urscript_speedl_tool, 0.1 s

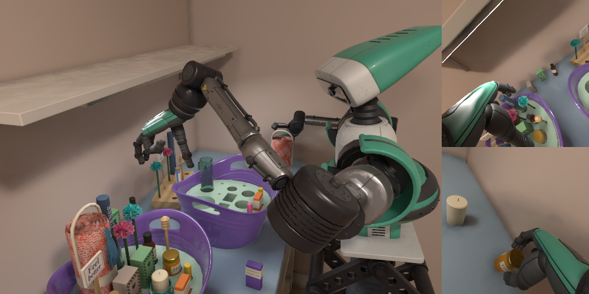R 291 617 1455, 0 100 0, -19 0 98, 51, tips 15 14 124, 24 80 126, 6 80 125, -10 40 66, -21 39 59. L -133 305 691, 0 100 0, 95 0 -32, 96, tips 15 12 123, 24 -105 124, 6 -106 125, -10 -40 66, -22 -39 60. Base. Camera 684, -1 37 93, 100 2 0

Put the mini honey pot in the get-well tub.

speedl(in_tool([0.001, 0.001, 0.006, 0.00, 0.00, 0.00]), a=5) # right
rq_move(141) # right
set_thumb([0.001, 0.020, 0.000]) # right
set_index([0.000, -0.020, 0.000]) # right
set_middle([0.000, -0.019, 0.000]) # right
set_ring([0.000, 0.000, 0.000]) # right
set_little([0.000, 0.000, 0.000]) # right
speedl(in_tool([0.000, 0.000, 0.000, 0.00, 0.00, 0.00]), a=5) # left
rq_move(0) # left
set_thumb([0.000, 0.000, 0.000]) # left
set_index([0.000, 0.000, 0.000]) # left
set_middle([0.000, 0.000, 0.000]) # left
set_ring([0.000, 0.000, 0.000]) # left
set_little([0.000, 0.000, 0.000]) # left
set_base([0.000, 0.000, 0.00])
